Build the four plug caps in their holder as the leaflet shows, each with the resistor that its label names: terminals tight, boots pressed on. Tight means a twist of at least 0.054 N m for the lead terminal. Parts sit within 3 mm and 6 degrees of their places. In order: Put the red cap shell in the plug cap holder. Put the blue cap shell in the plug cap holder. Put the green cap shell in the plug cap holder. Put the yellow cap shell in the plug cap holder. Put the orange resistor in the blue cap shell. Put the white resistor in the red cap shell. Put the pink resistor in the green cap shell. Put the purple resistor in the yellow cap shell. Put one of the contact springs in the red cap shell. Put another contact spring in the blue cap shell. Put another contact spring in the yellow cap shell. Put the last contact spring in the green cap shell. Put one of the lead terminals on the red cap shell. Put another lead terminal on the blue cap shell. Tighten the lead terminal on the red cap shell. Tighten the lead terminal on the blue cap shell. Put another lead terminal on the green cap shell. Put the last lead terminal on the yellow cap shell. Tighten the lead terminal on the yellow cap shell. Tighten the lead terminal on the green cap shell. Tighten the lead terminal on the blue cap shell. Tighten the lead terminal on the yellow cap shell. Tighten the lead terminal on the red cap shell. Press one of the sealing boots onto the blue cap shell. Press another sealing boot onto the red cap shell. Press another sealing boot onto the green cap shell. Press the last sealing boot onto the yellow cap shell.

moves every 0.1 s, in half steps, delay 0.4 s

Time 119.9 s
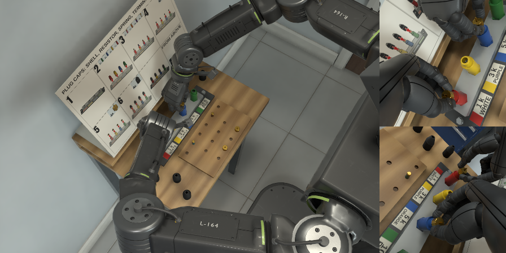C567 R491776385515598515428521433009t512529605i520550606m505550606r492534552l482533547e563695416 L474776360505598480527479406009t513471605i520449606m505450606r491466551l482466547e477690281

R501498501500638503500e480514483 L507498499503636497500
R501498501503644503500 L507498499503642497500e522538568
R503498503503648503500 L506498497501646499500
R504498501501628501500 L506496497501624499500e526508578
R504498501501582501500 L504498499500580500500t498494498l500500499
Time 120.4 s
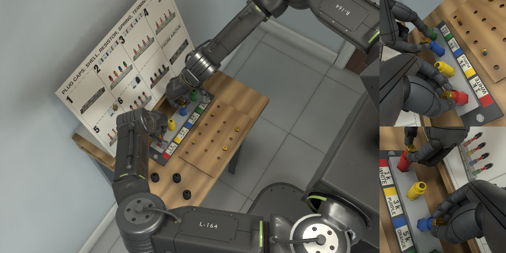C567 R491776385520598495404521520009t512529605i520550606m505550606r492534551l482534547e561689416 L474776360488598484440480423009t513471605i520449606m505450606r491465551l482466547e478699284

hold
hold
R503498497501504499500
hold
hold
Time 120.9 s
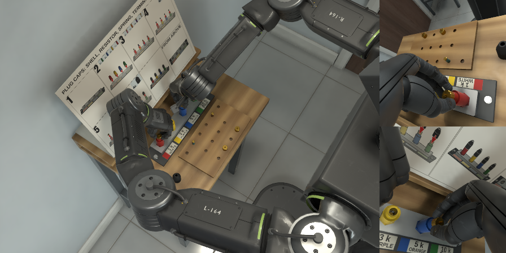C567 R491776385510598484445519581008t512529605i520550606m505550606r492534551l482534547e556693411 L474776360482598497403482485009t513471605i520449606m505451606r491465551l482466546e482701296

hold
R501498499500484500500t501504499m500498499 L503498497500486500500t499496499i500503499m500501499
R501498499500464500500t500501500i500499500m500499500 L501498499500464500500t500499500i500501500m500501500
R501498499500424500500t500499500i500501500m500501500e518484521 L501498499500424500500t500501500i500499500m500499500e485492462
R500498497500386500500t500499500i500502500m500502500 L501498501501388501500t500501500i500498500m500499500
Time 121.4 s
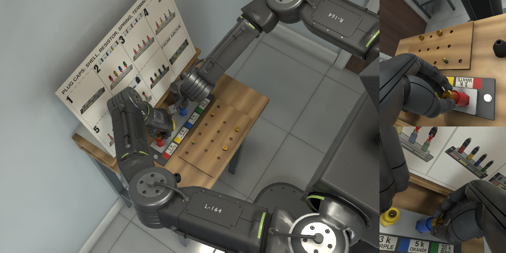C567 R491776385511598484446519582008t512529605i520550606m505550606r492534551l482534547e556693410 L474776360481598497403481486009t513471605i520449606m505451606r491465551l482466546e482701296

R503500497500362500500t500498500i500503500m500503500e529476530 L500498500501362501500t500502500i500497500m500498500
R503498497499352501500t500498500i500503500m500503500 L499496501500354500500t501502500i500497500m500497500
R503498497499358501500t500497500i500504500 L500496500501358499500t501503500i500497500m500497500e485448462
R500496500499366501500i500502500r500500502l500500501 L501496501504368499500i500499500
R499496499497374503500l500499502 L503498500504374499500r500500502l500500501e494456491
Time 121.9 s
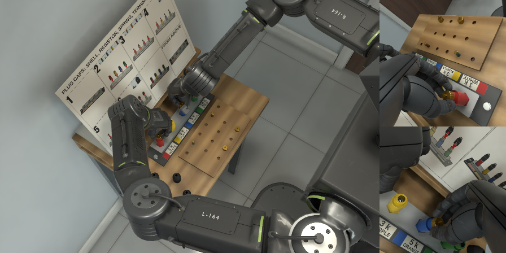C567 R491776385518598493410520540013t512527605i520552606m505552606r492534551l482534547e560690414 L474776360484598487426479436012t512473605i520447606m505449606r491465551l482466546e479699287

R500498497497374503500i500499499r500499502e513564502 L504498499504376499500e496484490
R501498496497372503500r500500502l500499502 L501498499501372499500i500501500r500500503l500500502
R504500496499362501500 L500498500503364500500t499500500
R506498497497354500500 L499498499501356501500
R506498497497350500500r500500501e446538436 L499496499501350501500r500500501l501500501e511532537
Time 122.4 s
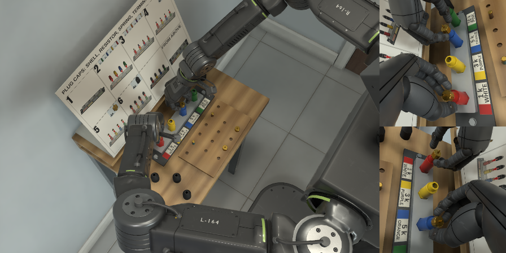C567 R491775385517598511417521448018t512524605i520555606m505554606r492534553l482533548e562691416 L474776360502598480511480403018t513476605i520445606m505446606r491466552l481466547e477689282

R506498494497358500500 L497498497500358503500
R504498496499400501500 L500498497500400503500
Lr500501501l500500501
hold
Ll500501501
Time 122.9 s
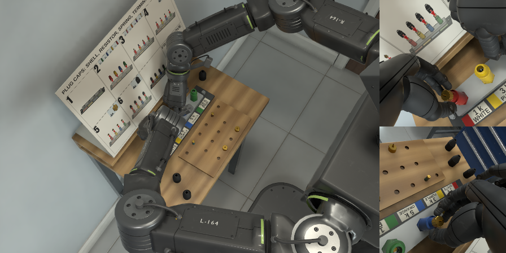C567 R491776385500598519502519402017t512524605i520554605m505554606r492534555l482533549e556703408 L474776360518598492589480458017t512476605i520446606m505446606r491466554l482466549e478694285

hold
Rt501503499m501499499 Lt500498500i500502500m500502500
R503498500500502500500t501507499i500496500m501494499 L501498499500502500500t500493500i500507500m500506500
R503498500500506500500m500495500 L501498499500506500500
R503498500500510500500t500504500i500495500m500496500 L501498499500510500500t500493499i500507499m500506499
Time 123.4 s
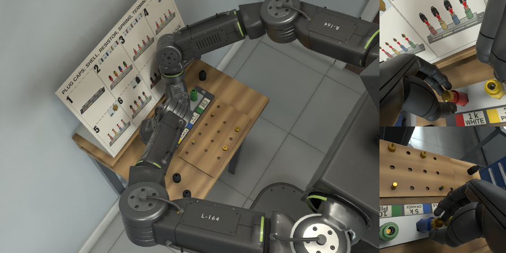C567 R491776385495598518524519405017t512524605i520554605m505554606r492534555l482533550e554703404 L474776360519598496596481479017t512476605i520446606m505446606r491466556l482467550e479696288

R504500499500514500500t500499500m500501500 L503500500500514500500i499503499m500502499
R503500497500522500500t500504499i499498500m500498499r500500499 L503500500500522500500t501493497i499503498m500503498r500499498l501500498
R501500499500534500500t500505498i499499499r500500498l501501498 L503500500500532500500t501493498r500500497e497492494
R500500500500562500500t501506498m500497499e521490527 L501498501500562500500
R501498501500598500500r500500498 L504498501500598500500r500500498l500499498
R501498501500626500500t501505499i500498500r500500498l500500498 L504498501500626500500e492474472
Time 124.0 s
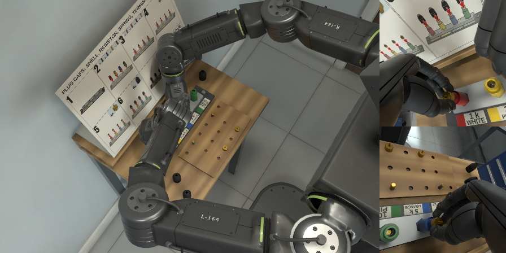C567 R491776385496598519518519403011t513527605i521550606m506551605r492534555l482533550e555703406 L474776360518598495594481473009t512472605i521451606m505450606r491466555l482467550e478696287

R501498501500640500500 L504498501503640500500
R501498501499642501500r500501498 L504498501503640500500
R501498501499638504500 L501498501503634500500
R501498501499632504500 L501496501503630500500t498494498m500501500r500499499
R503498500497628503500 L504496501503628500500
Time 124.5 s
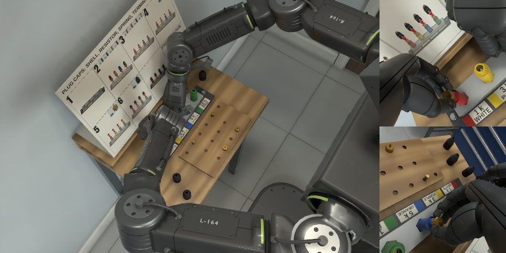C567 R491776385509598519460521411009t513529604i520551605m506551605r492534552l482534547e562699414 L474776360513598484562480425008t514471605i521450606m505451605r491466552l482466547e477691282

R501498499497630503500 L506498500504630499500
R503498500499636501500 L507498499504636499500e515550533
R501498501500642503500 L507498499501642499500
R503498503501646501500e469528468 L506498497501646499500
R503498503503640503500 L506498497501640499500
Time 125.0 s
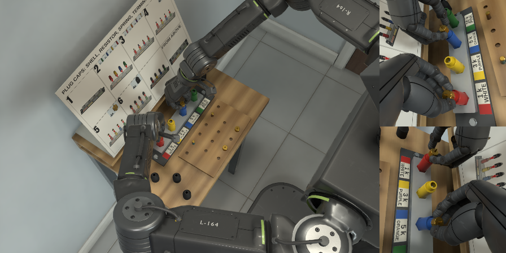C567 R491776385520598504403520483009t512528604i520551606m506551605r492535551l482533546e562689417 L474776360494598480473479406008t512471605i521449606m505451605r492465551l482466547e477695282

R503498500503602500500 L506498497501600499500
R503498500503556500500 L504498499500554500500
hold
L503498497499506501500
L501498499
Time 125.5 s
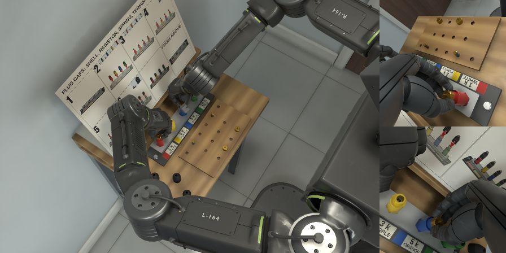C567 R491776385513598485434520572009t512528604i520551606m506551605r492535551l482533546e558694412 L474776360482598495406481472008t512471605i521450606m505451606r492465551l482466547e482702294

hold
Lt501495499i499505499
hold
R501498499500492500500t501502500i499499500m500498500 L503498497500492500500t500497499i499503499
R501498499500478500500t500499500i500499500m500499500e506492506 L503498500500476500500t500499500i500499500m500499500
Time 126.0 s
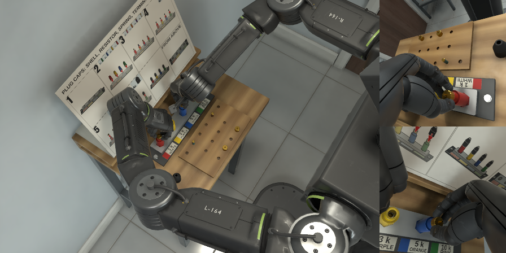C567 R491776385511598484446519582009t512529604i520551606m506551605r492535551l482533546e557695411 L474776360481598497403481486008t512471605i521450606m505451606r492465551l482466547e482702296

R501500499500446500500i500501500m500501500 L503498500500446500500t500501500e489492474
R500500497500404500500t500499500i500502500m500502500e521478524 L501498501499406501500t500501500i500498500m500498500
R501500496500372500500t500498500i500503500m500503500 L500498500499374501500t500502500i500498500m500498500
R501498496499354501500i500503500m500503500 L500498500500356500500t500503500i500497500m500497500
R501496496499354501500e518478519 L500498500503354500500i500497500m500497500e481456446
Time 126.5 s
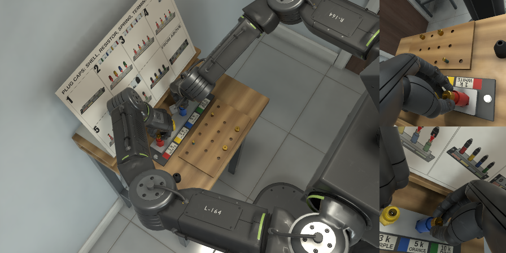C567 R491776385512598485440519578011t512527605i520551606m506551606r492535551l482533546e557694411 L474776360482598496404481479010t512472605i521449606m505450606r492465551l482466547e482702294

R501496499499360501500r500500502l500500501 L500496500504360499500i500499500r500500502l500500501
R500496497499368501500 L501496499504368499500t501501500i499500500
R500496500497372503500l500500501 L503498497504372499500l500500501e496458499
R500498497497372503500r499500502l500500501 L504498499501374499500r500500502l500500501
R503498497497366503500l500500501 L503498500501368499500l500500501
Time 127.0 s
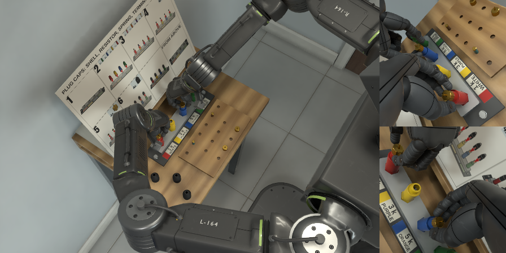C567 R491776385521598501402521499016t512525605i520554606m506554606r492535551l482533546e562689416 L473776360491598481459479411017t512475605i521445606m505446606r492465551l482466547e477694282

R504500496497358500500i500499500l500500501 L500498500501358501500l500500501
R506498497497350500500l500500501 L499498499501350501500e508532528
R506498494497348500500r500499501l500500501 L497498497501350504500r500501501
R506498494497382500500l500500501 L500498497501382504500l501500501
R504496496497430500500 L500498497500430503500
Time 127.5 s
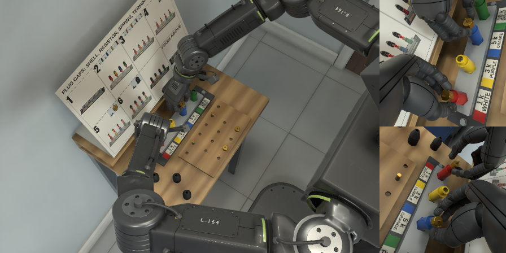C567 R491776385511598517444521420017t512525605i520555606m506554606r491535554l482533548e562699414 L474776360510598482548479415017t512476605i520446606m505446606r492465554l482466548e477690282

R503498497500470500500r500500501e480498477
Ll500501501
R503498500
hold
hold
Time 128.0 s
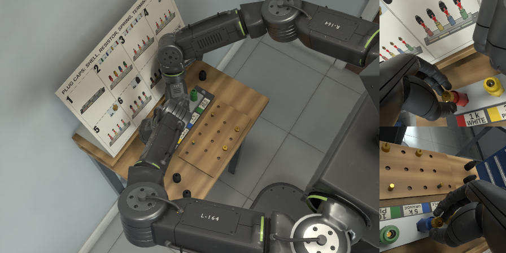C567 R491776385496598518522518404016t512525605i520554606m506554606r491534555l482533549e554704404 L474776360519598496596481478017t512476605i520446606m505446606r492466555l482466549e479695288

R503498500500504500500t500505500i500494500m500495500l501499501 L503498500500504500500t500494500i500506500m500505500
R503498500500508500500t500506500i500493500m500494500 L503498500500508500500t500493500i500507500m500506500
R503498500500514500500t500506500i499493500m500494500 L503498500500512500500t500493499i500507499m500506499
R503500500500518500500t500501499i499498499 L501500499500516500500t500497499i500503499m500502499e499492499
R503500500500528500500t501507498i499495498m499497498r500500499l500500499 L501500499500526500500t501493497i499504498m500503498r500500499l500500499
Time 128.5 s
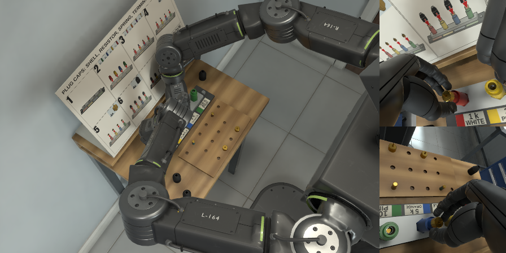C567 R491776385495598518524519405016t512525605i520554606m506554606r491534556l482533549e553703404 L474776360519598496596481479017t512476605i520446606m505446606r492466555l482467550e479696288

R501500499500542500500m499498498r500500497l500500498 L503498500500542500500t501492498m500502499r500500498l500500498
R501498499501576501500 L504498501500576500500t501493498r500500497
R500498500501610501500l501500498e542480549 L504498501500610500500i499504499l501500498e489478472
R501498501501634501500r500500498 L504498501500632500500
R501498501499642501500e529450541 L504498501503640500500
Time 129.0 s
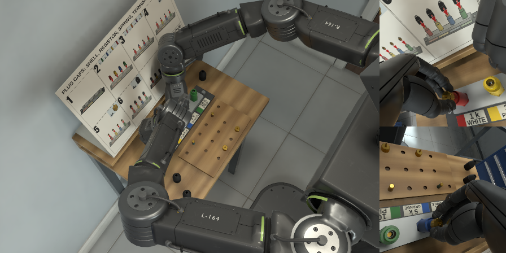C567 R491776385498598519512519402009t512527605i520549606m505549606r491534555l482533550e555703407 L474776360518598494593481468009t513472605i520451606m505450605r492466555l482467550e478694287

R501498501497638503500 L504498501503636500500t499494498r500499499l500499499
R501498501497632503500r500501499l500501499 L501496501503630500500
R503498500497628503500e492448500 L501498501503626500500
R503498500497626503500 L503498500503626500500
R503498500499630501500 L504498499504630499500
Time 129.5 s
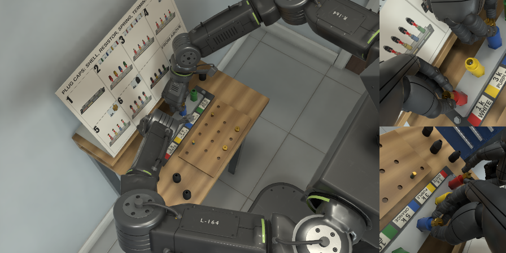C567 R491776385513598516436521426008t511528605i521549606m505550605r491534552l483533547e563695416 L474776360508598481538479410009t513472605i520450606m505450605r492466552l482467548e477689282

R501498501500636503500t503506498 L506498497503636497500
R500498503501644501500e476524476 L506498497501644499500e522542563
R501498501503648503500 L507498499501648499500
R503498503501632501500e462524461 L507496499501630499500
R504498499501588501500 L504498499501586499500
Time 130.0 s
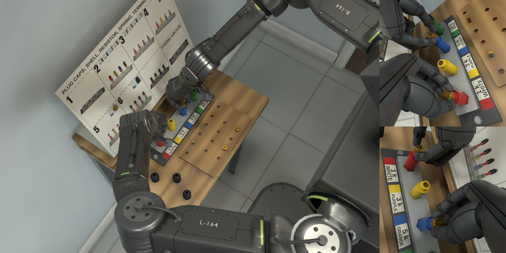C567 R491776385520598498402521508008t511528605i521549606m505550605r492535551l482534546e561689416 L474776360490598483451480415009t513472605i520450606m505450605r492466552l482466547e478698284

R504498499
hold
hold
hold
R501498499501484499500t503505499m500499500 L503498500499486501500t500495499i499504499r500500499
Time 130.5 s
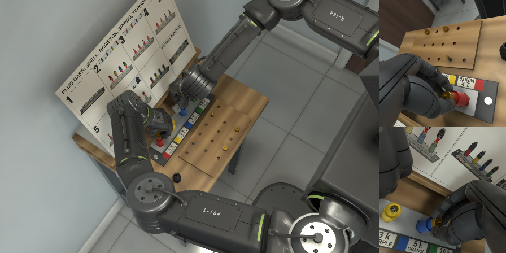C567 R491776385511598484444519580008t511528604i521549606m505550605r492535551l482534546e556693410 L474776360482598497403482483009t513472605i520450606m505450605r492466552l482466547e482702295

R501498499500464500500t501502500i499498500 L503498500499464501500t500498500i500502500m500501500e495492486
R501498499500424500500t500499500i500501500m500501500 L501498499499424501500t500501500i500499500m500499500r500500501
R500498497500388500500e529482530 L500498500499386501500r500500501
R501500496500362500500t500498500i500502500m500502500 L500498500500362500500t500501500i500498500m500498500
R501498496500352500500t500498500i500502500m500503500e521476521 L499498501503352500500t500502500i500497500m500497500e480460442
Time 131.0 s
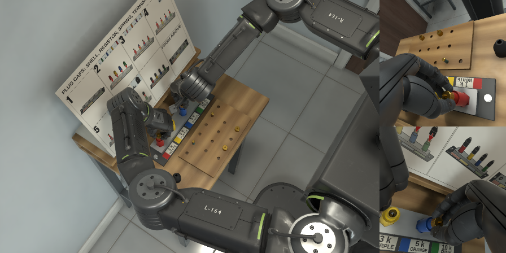C567 R491776385511598484443519580009t512528605i521549606m505550605r492535551l482534546e556693411 L474776360482598497403481482009t513472605i520450606m505450605r492466551l482466547e482702295

R503498497499356501500t500497500i500503500m500504500 L500496500503358500500t500503500i500497500m500497500
R501496499497366503500t500498500m500502500 L500496500504366499500t500502500i500497500
R500496500497374503500i500502500 L503496500504374499500
R499496499497378503500i500502500r500500501l500500501 L503498500504378499500r500500502l500500501e499466504
R501498499497376503500t501500500i499501499r500499502 L504498499501378499500
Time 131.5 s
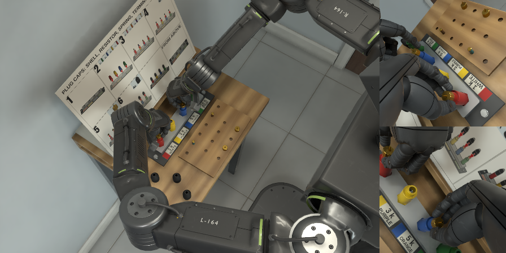C567 R491776385521598499403521509014t512525605i521552606m505552605r492535551l482534546e561688416 L473776360489598482451479416014t512474605i520447606m505447606r492466552l482466547e478695283

R504498496497368503500r500499503l500499502 L501498499501368499500l500500501
R506500494499356501500l500499502 L499498499501358501500r500500502l500500501
R506500494499350501500t500501500r500500502 L497498497500350503500i499501500l500500501e508532531
R504498496497354500500l500500501 L497498497500354503500i499501499l500500501
R504498496497396500500l501500501 L500498497500394503500
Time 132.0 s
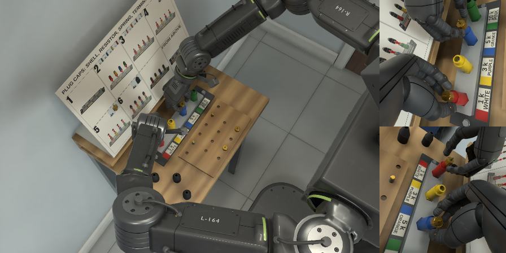C567 R491776385514598515434520428017t512524605i520554606m505554605r492534553l482533547e562697415 L474776360508598481537480409018t512476605i520445606m505446606r492466554l482466548e477689283

L501498499500442503500
R504498499501480499500 Ll501501501
L504498499
hold
hold
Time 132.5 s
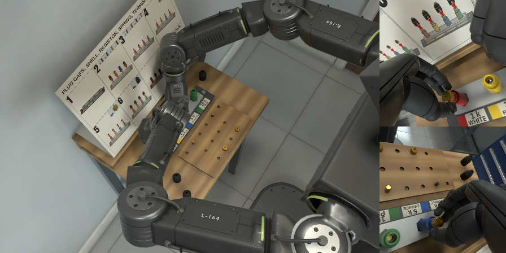C567 R490776385496598518519518404017t512525605i520555605m505554605r492534555l482533550e554704405 L473776360519598496595481476017t512476605i519446605m505446606r492466555l482466549e478694288

R503498500501504501500t500506500i500495500m500495500 L503498500500504500500t500493499i500504500m500506499
R503498500501508501500e499494501 L503498500500508500500
R503498500500512500500t500506500i500495500m500495500 L503498500500512500500t500494500i500504500m500505500
R503498500500516500500t500501500i500496500m501500500 L503498500500518500500t501500500i501500500m500501500
R503498500500526500500t501506498i499498499m500498499r500500499 L501498499500528500500t501495498i500502499m500502499r500500499l500500499
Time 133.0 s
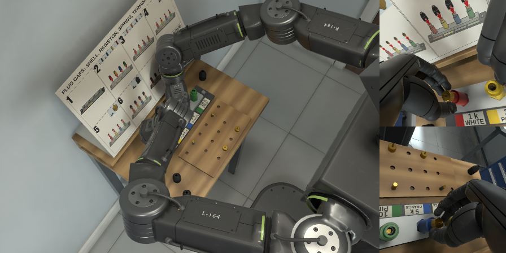C567 R491776385496598518524519405016t512525605i520554605m505554605r492534555l482533550e554704404 L474776360519598497596481481017t512476605i519446605m505446606r492466555l483467550e479695289

R501500499500542500500t501507498r500500498l500500498 L503500500500542500500r500500497l500500498e496488490
R500500500500576500500 L503500500500576500500t500494499i499503500m500503499
R500498500501610501500r500500497e542482549 L504498501500610500500l500500498e492474472
R501498501501634501500t501505498l500501499 L504498501500634500500t499495499r500500498
R501498501500644503500e536452546 L504498501501642499500i500503499l500499499
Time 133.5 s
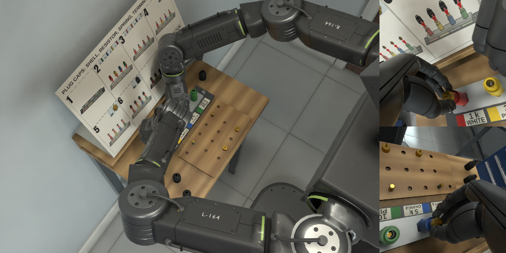C567 R491776385498598519512519403009t512528605i520550606m505551606r492534555l482533550e555703407 L474776360518598494593481469010t513472604i520449605m505450605r492466555l482467549e478694287

R501498501497640503500 L503498500503638500500
R501498501496632504500 L501498501503630500500
R501498501497626503500 L501498501504626501500e503546492
R503498500497626503500 L503498500504626499500
R501498499499630501500 L506498497503630497500
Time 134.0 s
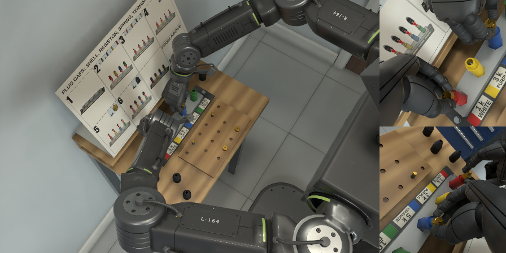C567 R491776385514598516436521426009t512529604i520551605m505551606r492534552l482533547e563696416 L474776360508598481539479410009t513472605i520449606m505450605r492466551l482467547e477688283

R503498500500638503500 L506498497503638497500
R501498501500644503500 L507498499501644499500e522540565
R503498503501648501500e466528466 L507498499501648499500e527522582
R504498501501630501500 L507498499501630499500
R503498500503586500500 L504496499501586499500
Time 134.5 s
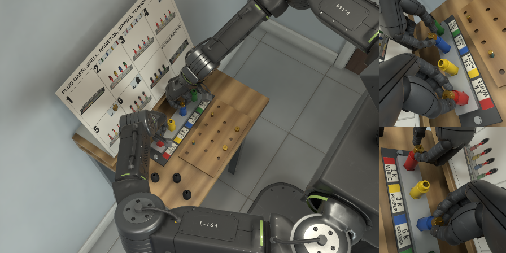C567 R491776385520598498402520508009t512529604i520551605m505551606r492534552l482533547e562690416 L474776360490598482451480415009t513472605i520449606m505451605r492466551l482466547e478698284

L504498499500544500500
hold
R504498499500504500500 L503498497
R504498499500502500500i500497499m500497498r500501499l500500499
hold
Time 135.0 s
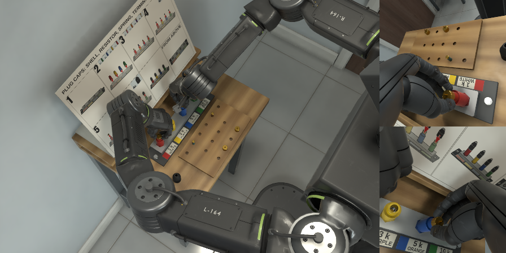C567 R491776385511598484443519580009t512529604i520551605m505551606r492534552l482533547e557694411 L474776360482598497403482483009t513472605i520449606m505451605r492466551l482466547e482702296

hold
R501498499500484500500t501504499m500498499 L501498499500484500500m500501500
R501498499500464500500t500502500i500499500m500499500 L501498499500462500500t500498500i500501500e493494482
R501498499500424500500t500499500i500501500m500501500 L500498500501422501500t500501500i500499500m500499500
R501498499500388500500t500499500e524478527 L501498501500386503500
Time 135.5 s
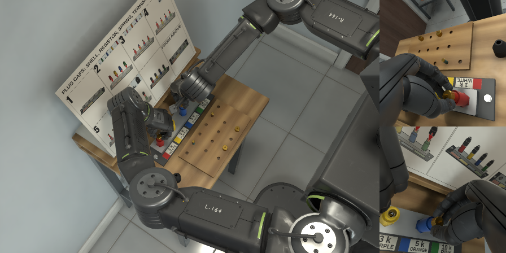C567 R491776385510598484446519582009t512529604i520551605m505550605r492535551l482534546e557694410 L474776360481598497403481487009t513472605i520449606m505451605r492466551l482466547e482702296

R501498496500362500500t500498500i500502500m500502500 L500498500500362500500t500502500i500498500m500498500e477472433
R501498496500352500500t500498500i500502500m500503500 L500498500501354499500t500502500i500497500m500497500
R500498497499356501500i500502500m500502500 L500498500503358497500t500503500i500497500m500497500
R500496500497366503500 L501498501504366499500
R500496500497374503500t500499500i499500500r500500502l500500501 L503498500503374500500r500500501e494458491
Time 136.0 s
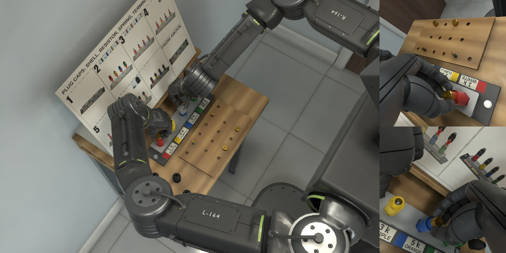C567 R491776385517598490415520549012t512527605i521552605m505551605r492535551l482534546e560691415 L474776360483598488420479444011t512473605i521448606m505450606r492466551l482466547e479699287

R500496497497376503500t500499500r500499503 L504496499501376499500i500501500m500499500r500500502l500500501
R501498496497372503500m500501500l500500501 L501496499501372499500l500501502
R504500496499362501500r500500502l500500501 L500498500503364500500t501500500i499501500r500500502l500501502
R504500496499354501500l500500501e462552453 L499498499501354501500l500501502
R504498496497348500500r500500501l500500501 L499498499503348503500r500500502
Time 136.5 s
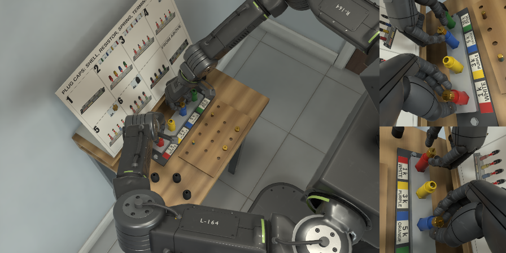C567 R491776385518598510413521455016t512526605i520554605m505553605r492535552l482533547e563692417 L474776360500598480503480402018t512476605i521445606m505446606r492466552l482466547e477689282

R506498494497358500500l500500501 L500498497500358503500
R504496496497400500500l501499502 L500498497500400503500
Rr500500501
L504498499499480501500
hold
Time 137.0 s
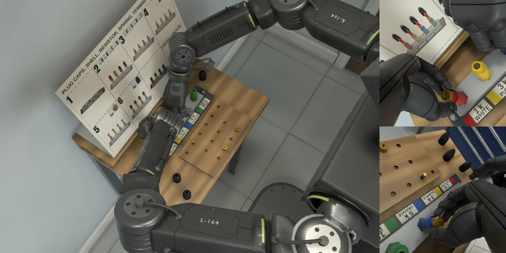C567 R491776385502598520492520402016t512525605i520554605m505554605r492534555l482533548e556703408 L474776360518598491585480451017t513476605i520446606m505446606r492466555l482467549e478695285

hold
Rt500501500 L501500499t500498500i500502500m500501500
R503500500500504500500t500505500i500495500m500496500 L501500499500504500500t500494500i500506500m500506500
R504500499500508500500 L501500499500508500500t500494500i500507500
R504500499500512500500t500505500i500495500m500496500 L501500499500514500500t500494499i500507499m500506499
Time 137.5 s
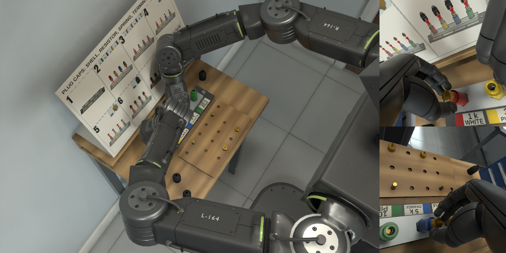C567 R491776385495598518524519405016t512525605i520554605m505554605r492534556l482532550e554704404 L474776360519598497596481482017t513476605i520446606m505446606r492466555l482468550e479696288

R503500500501516501500t501500500i500500499m500495500 L501500499500518500500t500496499i500503499m500502499
R503500500500526500500t501503499i500498499m501500500e507494510 L503500500500528500500t500493498i499503499m500502499r500500499l500499499e497490494
R501500499500542500500t501507498i500497499m500499499r500500499l500501499 L503498500500542500500r500500498l501499498
R500498500500576500500m500500499r500500497l500500498 L501498501500576500500m500502499
R500498500501610501500e542480549 L504500501500610500500r500500498l500500498e490478470
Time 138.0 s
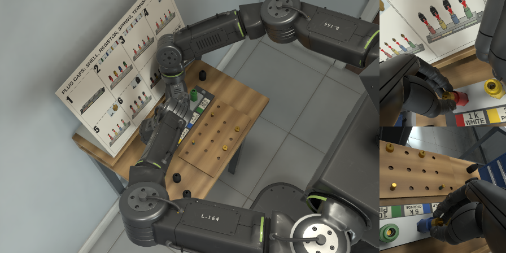C567 R491776385496598518520519404010t512528605i520550606m505551605r492534556l482532550e554704405 L474776360518598495595481477009t513473605i520451606m505450606r492466555l482468550e479696287

R501498501501634501500m500498499l500500498 L504498501501634499500
R501498501499644501500t502505499r500501498 L506498500503642500500i500504498r499500498
R501498501497642503500e515436527 L503498500503640500500
R501498501497636503500e501438513 L501498501503634500500
R501498501497630503500 L503496503503630500500
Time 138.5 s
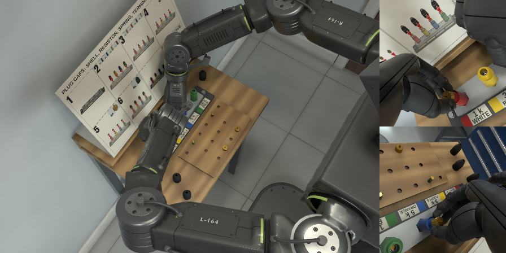C567 R491776385506598520472521406009t512529605i521550605m505551605r492534553l482533548e561700413 L474776360514598486572480434009t513472605i520450606m505450606r492466553l482467547e477692283

R503498500497628503500 L503496503504628499500
R503498500500632503500 L506498500504632499500
R501498501500638503500 L507498499503640497500e518550544
R500498503501644504500 L506498497501644499500
R500498503501648501500e464528463 L507498499501648499500
